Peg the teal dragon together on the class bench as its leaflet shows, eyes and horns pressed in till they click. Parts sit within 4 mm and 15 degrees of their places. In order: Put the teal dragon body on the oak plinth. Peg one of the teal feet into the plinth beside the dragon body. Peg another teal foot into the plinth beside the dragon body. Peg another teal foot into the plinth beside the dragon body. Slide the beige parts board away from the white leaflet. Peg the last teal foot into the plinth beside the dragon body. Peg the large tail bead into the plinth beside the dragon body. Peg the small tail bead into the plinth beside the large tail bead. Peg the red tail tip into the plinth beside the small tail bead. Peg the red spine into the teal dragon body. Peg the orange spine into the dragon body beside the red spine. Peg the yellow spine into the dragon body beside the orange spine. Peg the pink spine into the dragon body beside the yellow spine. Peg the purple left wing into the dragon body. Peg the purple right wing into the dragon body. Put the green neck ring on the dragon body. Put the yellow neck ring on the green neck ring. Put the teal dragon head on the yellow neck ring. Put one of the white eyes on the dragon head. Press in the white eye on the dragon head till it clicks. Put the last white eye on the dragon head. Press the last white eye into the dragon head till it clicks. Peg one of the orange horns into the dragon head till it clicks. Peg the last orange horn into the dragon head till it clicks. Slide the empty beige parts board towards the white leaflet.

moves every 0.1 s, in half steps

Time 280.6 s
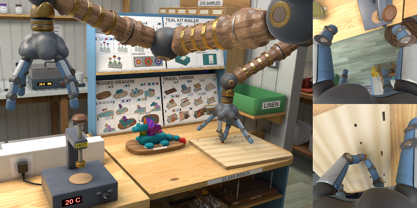C515 R587641649499600500559501581004t500488679i640500663m500511679r357500660e674512652 L423554480500600500553500585195t500610679i610500679m500390679r390500679e508518529

Rt500501499i505500496m500496498r498500498
Ri503500497r500500499
Ri502500498r501500501
Rt500502498i500500499
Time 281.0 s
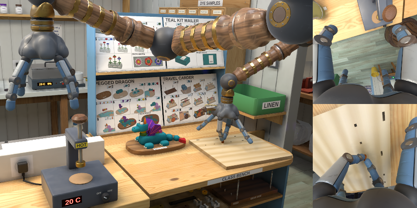C515 R587641649499600500559501581003t500488679i640500663m500510679r360500663e674512652 L423554480500600500553500585195t500610679i610500679m500390679r390500679e508518529

R501494498
R501476498i502500498m500498499r499500499
R497456497
R477444493500498500500e480468511
